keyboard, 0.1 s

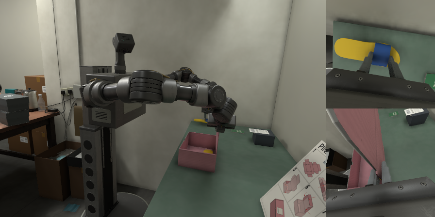R 268 289 849, 18 62 77, 97 0 -23, 8. L 387 439 1524, 11 95 30, 93 1 -36, 40. Base. Camera 493, 1 23 97, 100 -3 0

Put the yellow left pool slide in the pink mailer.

R> x2 L> a2 r23 s3 e1 x5
